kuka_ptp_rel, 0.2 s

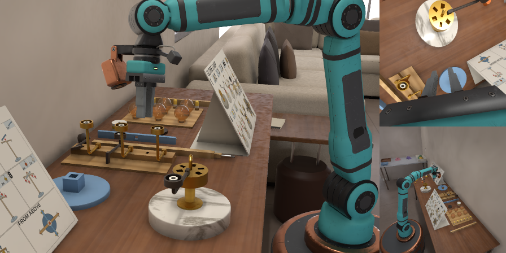R joints -49 9 86 12 79 44, 504 567 221, -7 22 -97, -4 97 22, 26. Base. Camera -48 1437 537, 42 -85 -32, -89 -45 2

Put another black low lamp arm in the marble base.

PTP_REL {A1 4.59, A2 0.06, A3 0.41, A4 4.57, A5 -1.05, A6 -23.13}
